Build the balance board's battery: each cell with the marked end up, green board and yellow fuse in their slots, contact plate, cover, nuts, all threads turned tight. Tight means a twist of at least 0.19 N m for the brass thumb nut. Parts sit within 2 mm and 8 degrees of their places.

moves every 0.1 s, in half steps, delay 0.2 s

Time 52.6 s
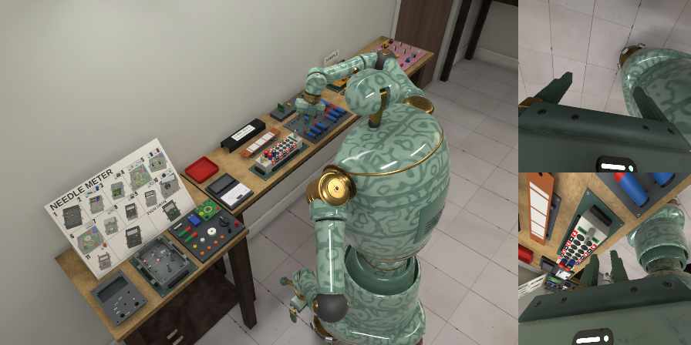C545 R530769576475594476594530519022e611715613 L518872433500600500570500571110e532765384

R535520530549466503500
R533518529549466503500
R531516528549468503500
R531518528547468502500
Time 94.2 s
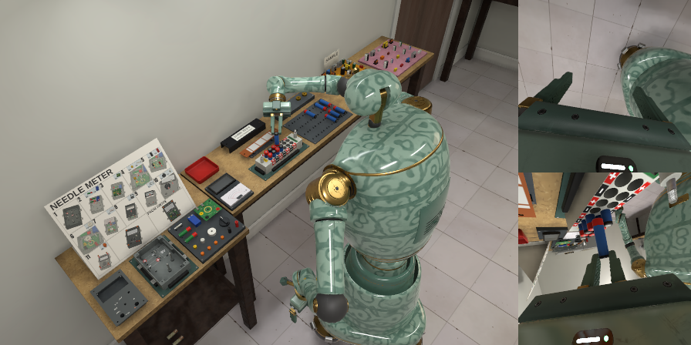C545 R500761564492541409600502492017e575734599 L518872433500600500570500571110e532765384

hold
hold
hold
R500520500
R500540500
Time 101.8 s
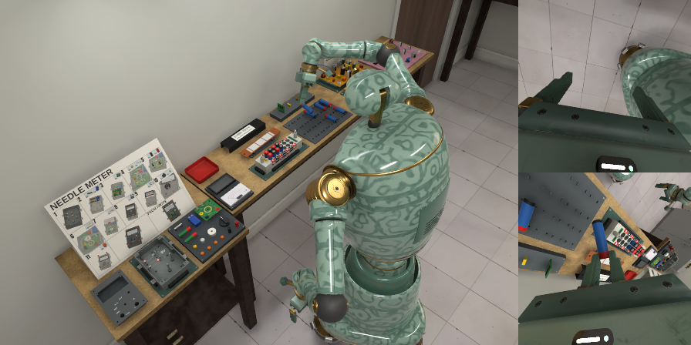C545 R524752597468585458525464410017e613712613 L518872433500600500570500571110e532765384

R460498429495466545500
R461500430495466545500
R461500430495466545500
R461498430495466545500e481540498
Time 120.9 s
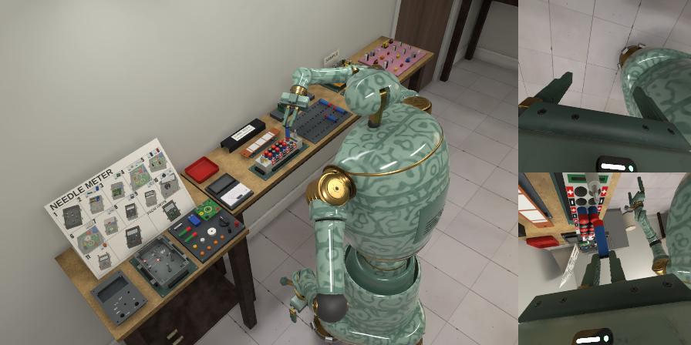C545 R511756568463549421590500457017e603734612 L518872433500600500570500571110e532765384

hold
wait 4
R503520500500498503500
R506538499501498506500
R504542501
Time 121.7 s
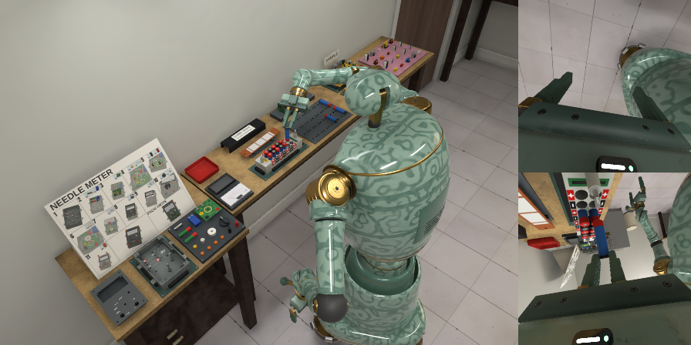C545 R511758568463549421591501458017e603735612 L518872433500600500570500571110e532765384

R503534500
R501518498
hold
hold
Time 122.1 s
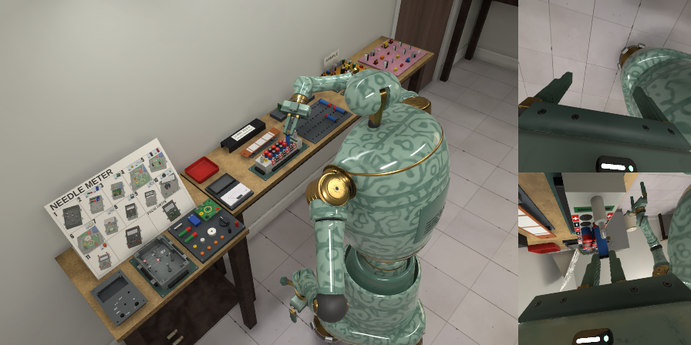C545 R511765568462549421591503458017e604738611 L518872433500600500570500571110e532765384

R501522498
R501542498
R501540498
R501526498
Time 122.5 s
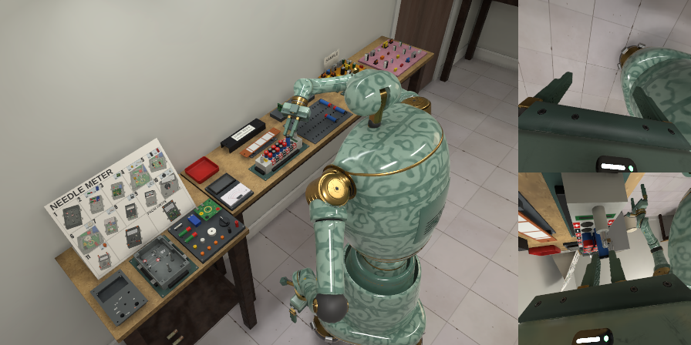C545 R511768568462549421591503458017e604740611 L518872433500600500570500571110e532765384

R501512498
hold
hold
R501500498500500500510
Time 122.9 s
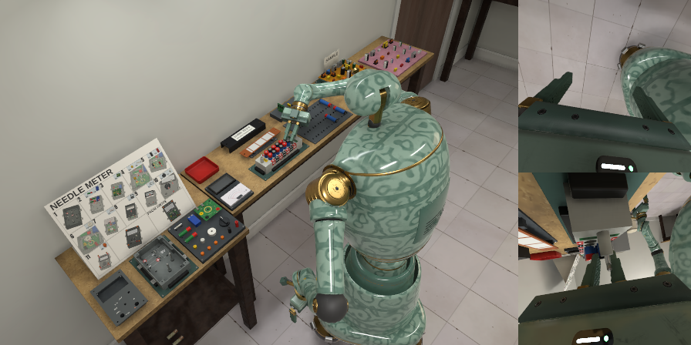C545 R511773568462549421591503458017e604743610 L518872433500600500570500571110e532765384

R501500498500500500505
hold
R500498500
R502478501
R503444503
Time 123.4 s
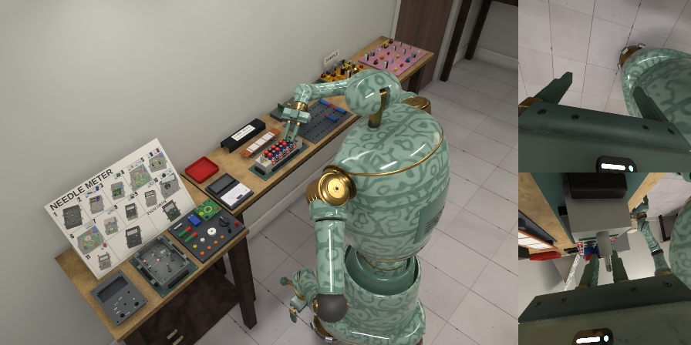C545 R511773568462549421591503458022e604743610 L518872433500600500570500571110e532765384

R523438516512492502500
R555460537530480504500e532438515
R578484553543474507500
R587498557548470508500
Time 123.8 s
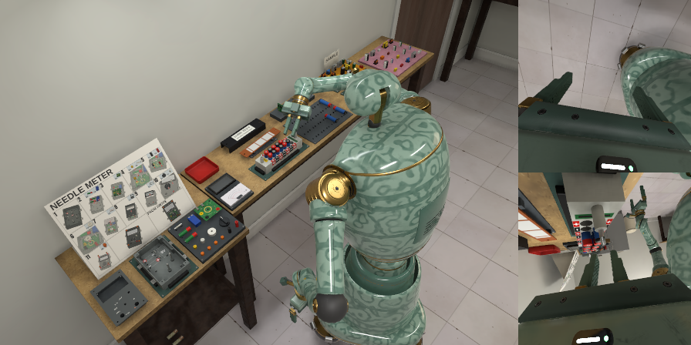C545 R515764571465554423592506462022e608734613 L518872433500600500570500571110e532765384

R585506558546468506500
R580510557547468505500
R574514555549470506500
R570516551551470507500
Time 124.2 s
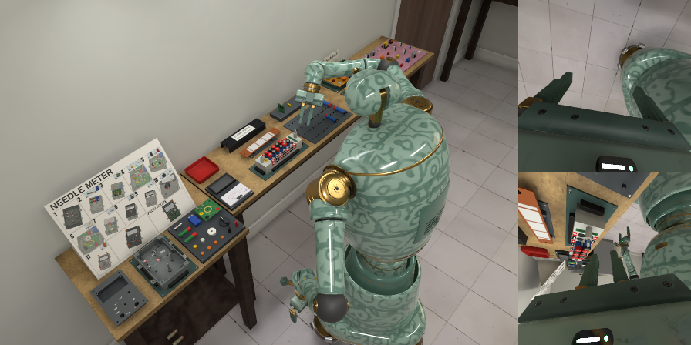C545 R531763582474573437597521484022e617726614 L518872433500600500570500571110e532765384

R565518547549470506500
R558522546549468506500
R552524544549468506500
R549524542549470506500
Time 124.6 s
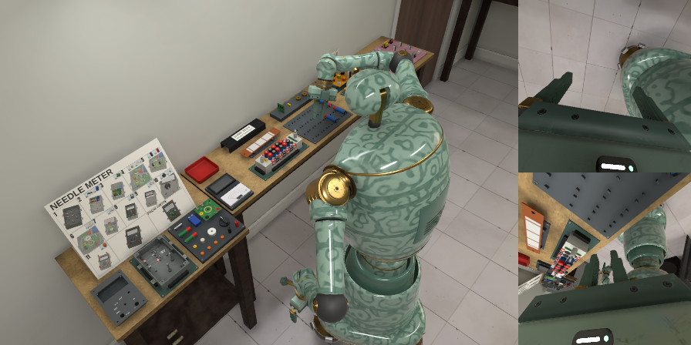C545 R545767593480591463595527514022e629720614 L518872433500600500570500571110e532765384

R548524539547470505500
R547522540546470506500
R546522539548470508500
R546520539548470508500
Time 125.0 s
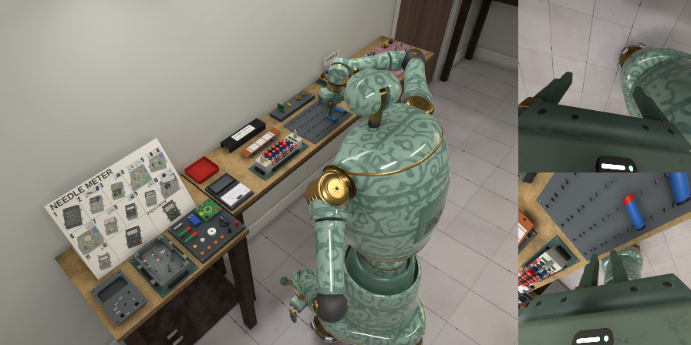C545 R556773603479598494587521545022e639718612 L518872433500600500570500571110e532765384

R539524534542474505500
R528536525533482504500
R519536515520488503500
R508522506
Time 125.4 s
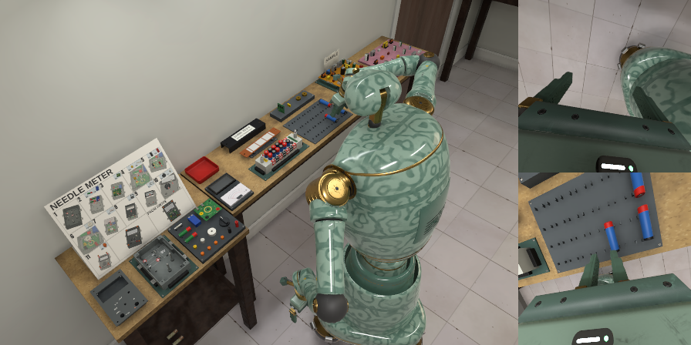C545 R566779612471592524572505569022e654722607 L518872433500600500570500571110e532765384

R503508500
R500502500
hold
hold
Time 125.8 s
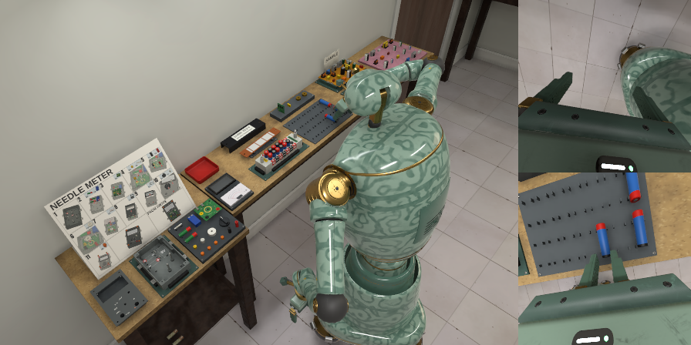C545 R568783614468590529570502572022e656723606 L518872433500600500570500571110e532765384

hold
R500516500501500498500
R500532500
R501532498
R501520498
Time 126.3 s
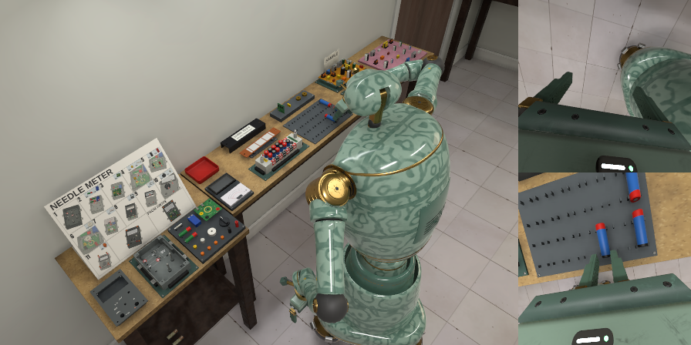C545 R568785614469590529570501571022e655724607 L518872433500600500570500571110e532765384

R501508498
hold
hold
R500504500500500500494
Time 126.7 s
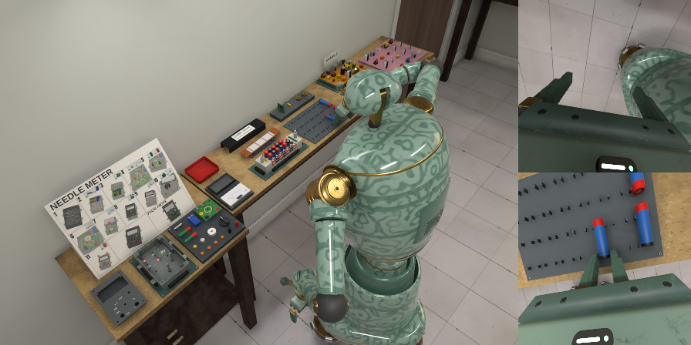C545 R568789614469590530570501571022e655725607 L518872433500600500570500571110e532765384

hold
R498504499499500502494
hold
R495486496496500499500
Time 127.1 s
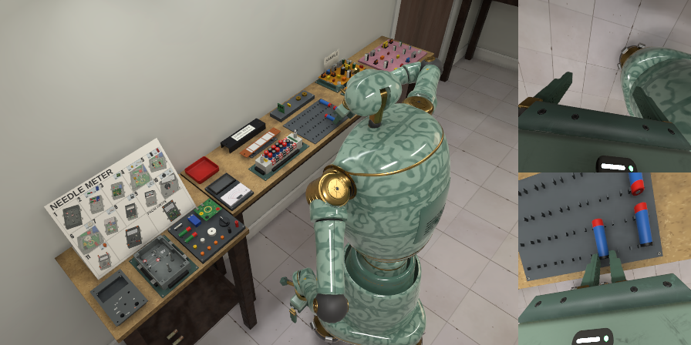C545 R568789614469590530570501571018e655725607 L518872433500600500570500571110e532765384

R487452494491504495500e485476509
R466426488481510492500e458462520
R442424476464516487500
R424428467450522483500
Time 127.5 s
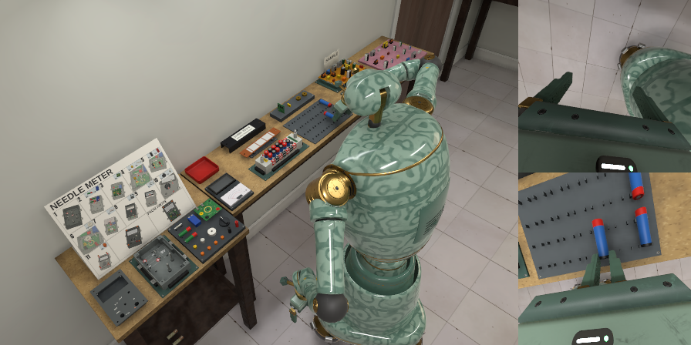C545 R566783613471592526572503570017e654723608 L518872433500600500570500571110e532765384

R418430462448524481500
R419434460450524483500
R420438456448524484500
R424450454447524483500
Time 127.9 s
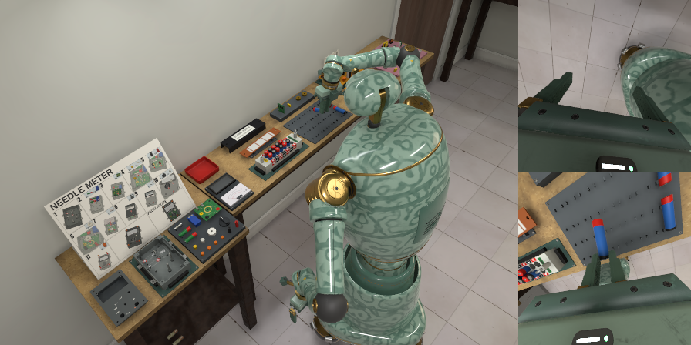C545 R550767605486599495583515554017e632714613 L518872433500600500570500571110e532765384

R426458451447524483500
R429468448448522484500
R433478446448524484500
R434484445448524484500
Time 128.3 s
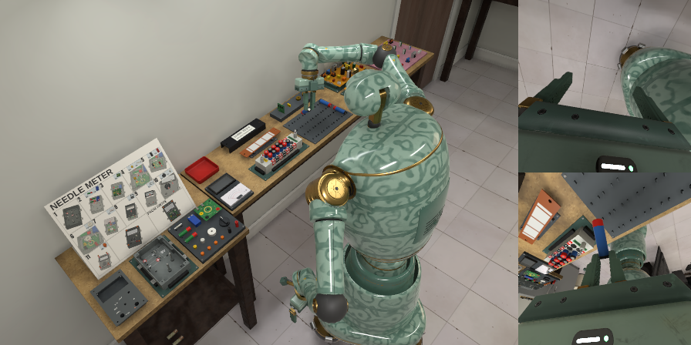C545 R533756594496590457593519531017e610712613 L518872433500600500570500571110e532765384

R435488443450524483500
R434490442450524483500
R434492442448524484500
R443502449454522486500
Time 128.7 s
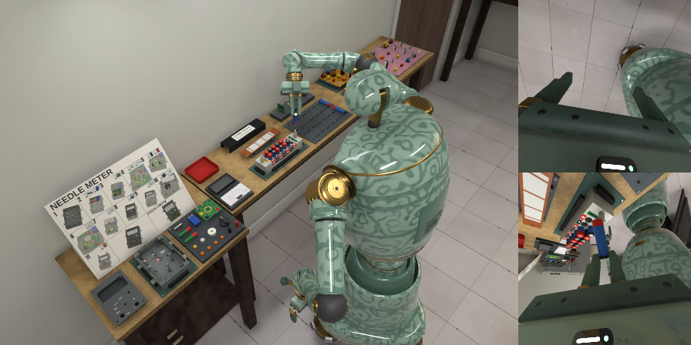C545 R517752580497564423599511506017e589721608 L518872433500600500570500571110e532765384

R459522465466516488500
R475528480479510494500
hold
R500504497500502500500
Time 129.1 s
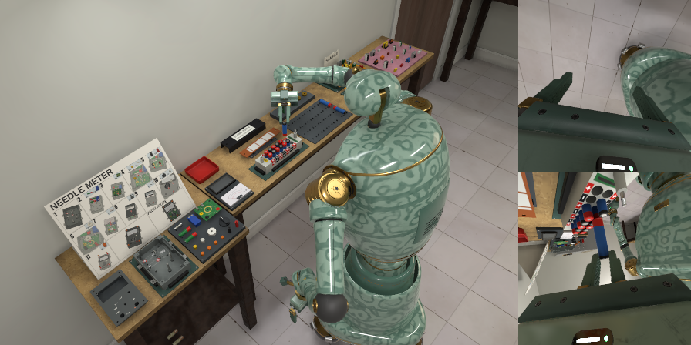C545 R507756572492542409600501492017e582731604 L518872433500600500570500571110e532765384

hold
hold
R502498501
hold
hold
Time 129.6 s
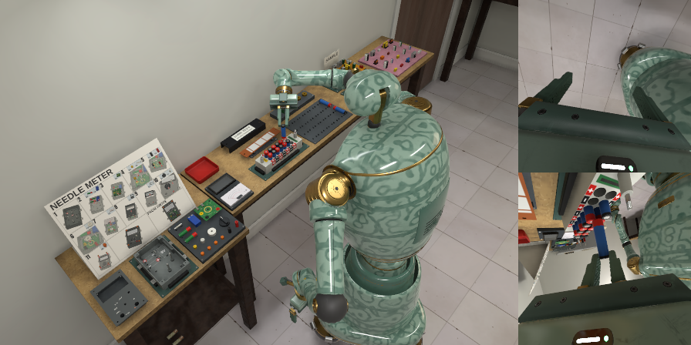C545 R507756572491542409600501491017e582732604 L518872433500600500570500571110e532765384

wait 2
R503520500499500502500
R503538500499500504500
R502542501
R502534501
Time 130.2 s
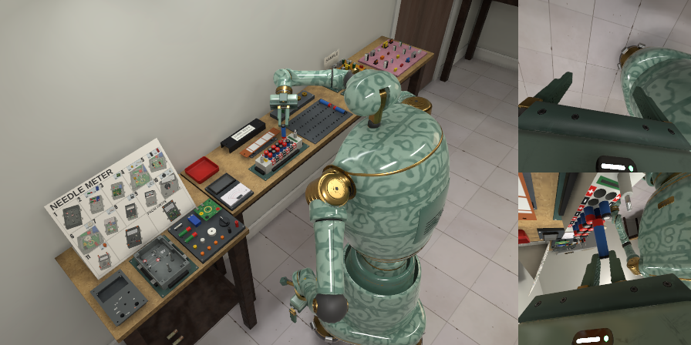C545 R507758572491542409600502491017e582733604 L518872433500600500570500571110e532765384

R501518498
R501506498
hold
hold
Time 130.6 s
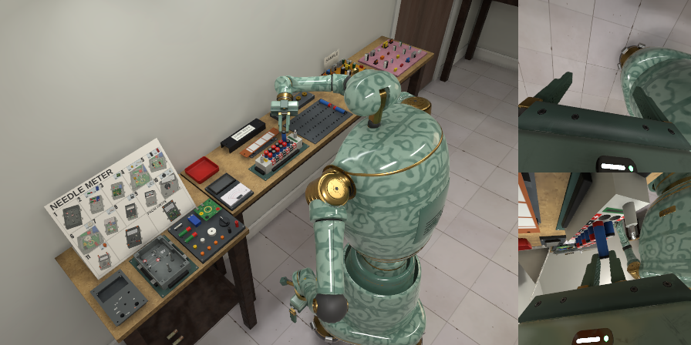C545 R508765572491541409600503491017e582737603 L518872433500600500570500571110e532765384

R501520498
R501540498
R500538500
R500526500
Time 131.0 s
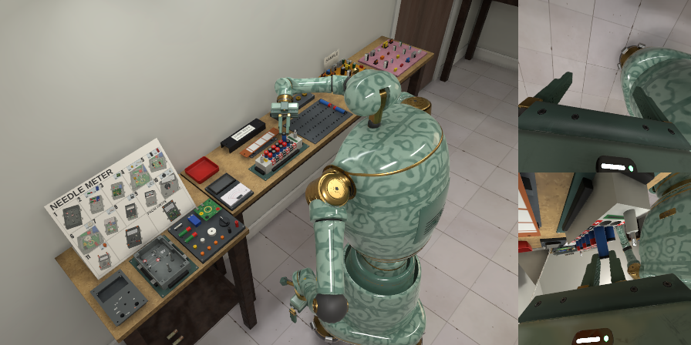C545 R508770572491541409600503491017e582739603 L518872433500600500570500571110e532765384

R501512498
hold
hold
R500500500500500500510
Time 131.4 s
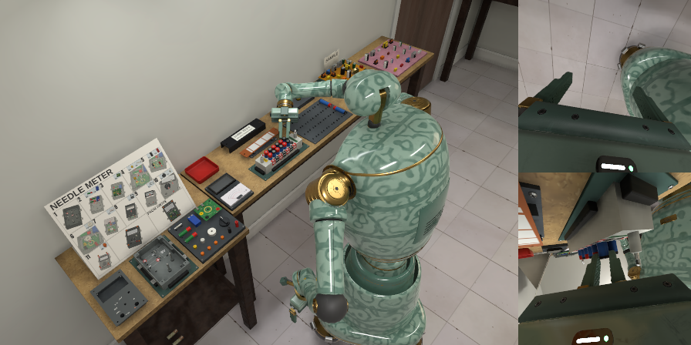C545 R508773572491541409600503491017e582741602 L518872433500600500570500571110e532765384

R500500500500500500505
hold
hold
R501492498
R502462501501500498500
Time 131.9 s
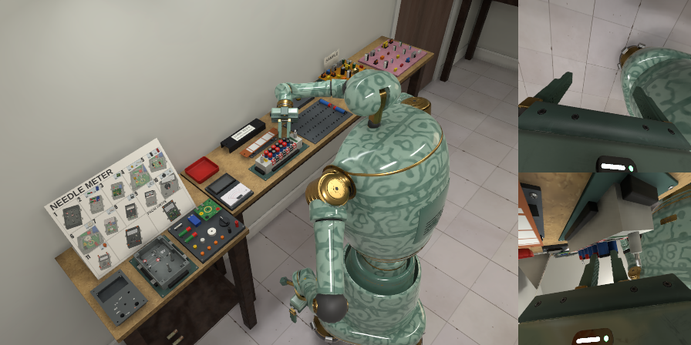C545 R508773572491541409600503491022e581741602 L518872433500600500570500571110e532765384

R505434507502504494500e514460514
R518442522505518481500e538458526
R536472539512530466500
R542492549513536459500
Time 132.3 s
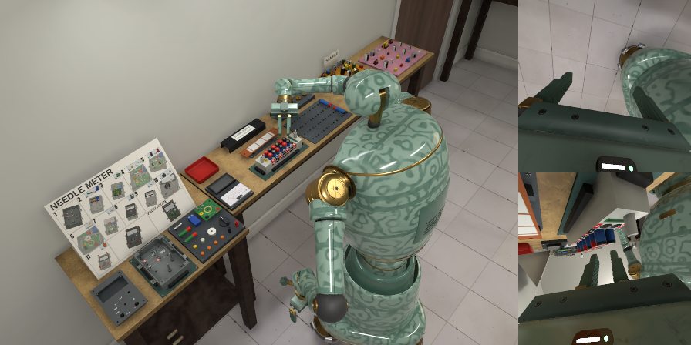C545 R508764573490543410599499488022e586734605 L518872433500600500570500571110e532765384

R542500549513536459500
R544502551514538457500
R545502549514538457500
R545502549514536457500
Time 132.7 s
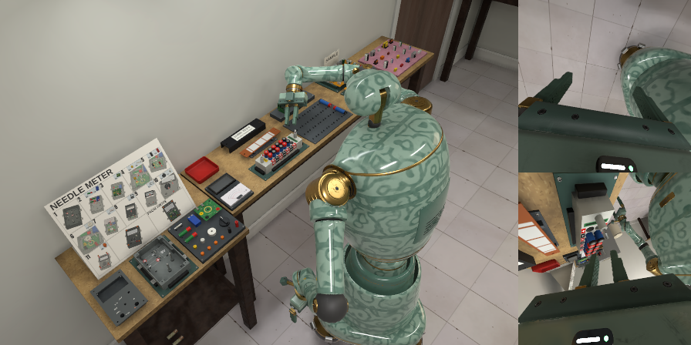C545 R517763584482556419588473461022e599728611 L518872433500600500570500571110e532765384

R547504550514536457500
R547504550514536457500
R547504550514536457500
R548506549514536457500
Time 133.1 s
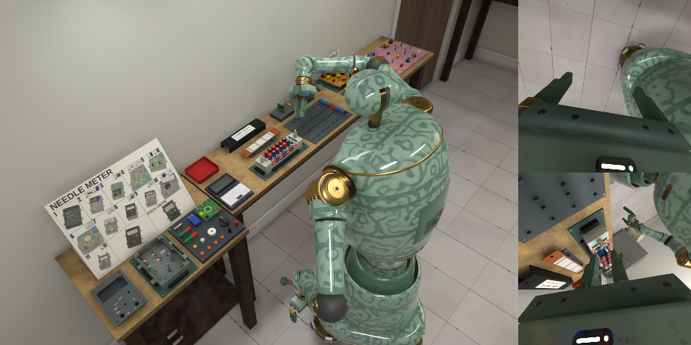C545 R526763593480569430565456438022e606724613 L518872433500600500570500571110e532765384

R550508550515536456500
R551512551515536456500
R551516551514536457500
R553518553514536457500
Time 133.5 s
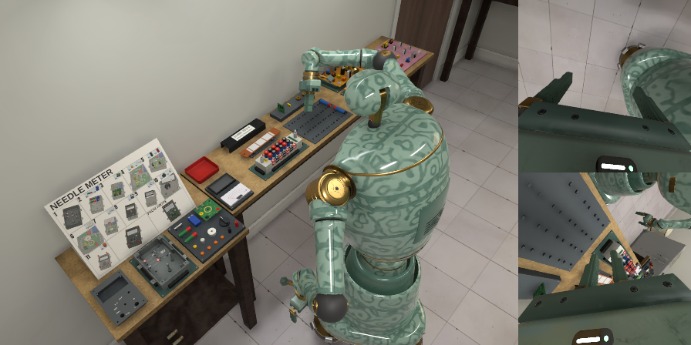C545 R537765606489582444524448418022e612716614 L518872433500600500570500571110e532765384

R554520554514536457500
R555522552515536458500
R554522551517536457500
R554522551515536456500
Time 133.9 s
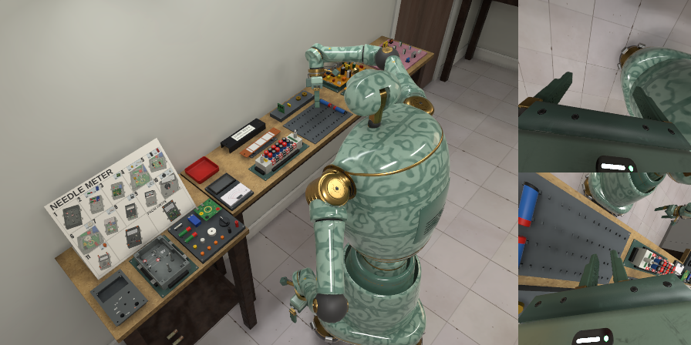C545 R547769617500589454488454412022e613714613 L518872433500600500570500571110e532765384

R554522551514536457500
R555520549514536457500
R552522547513534459500
R543532539512528466500
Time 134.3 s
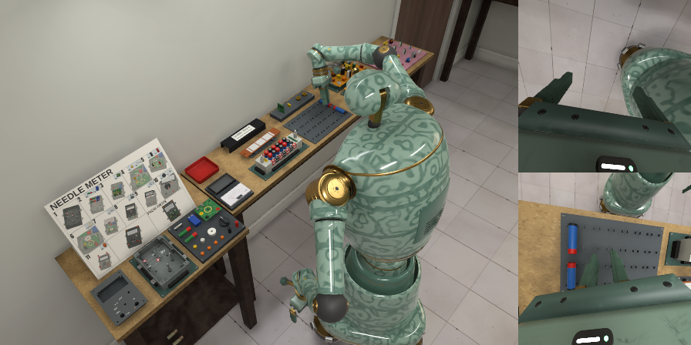C545 R560775630519590462448476418022e609713613 L518872433500600500570500571110e532765384

R530540527509518476500
R517530514506510487500
R505514504
R500504500
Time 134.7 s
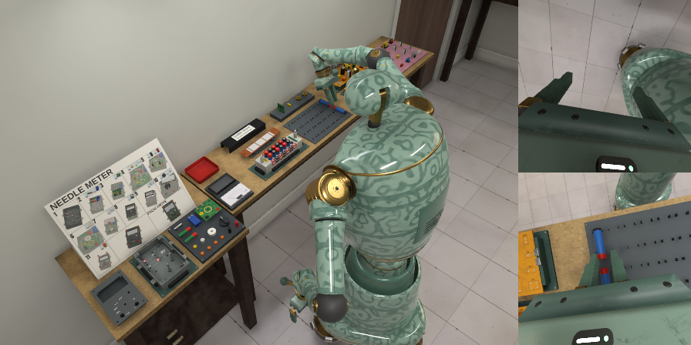C545 R568783638533587463430496429022e603717612 L518872433500600500570500571110e532765384

hold
hold
hold
hold
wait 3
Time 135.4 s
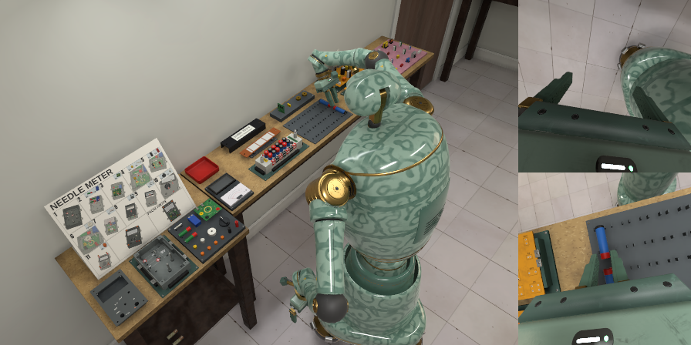C545 R568784638533587464429497429022e603717612 L518872433500600500570500571110e532765384

R503504497497500500500
R504510495
R503518497
R501524498
R501524498500502500500
R501518498
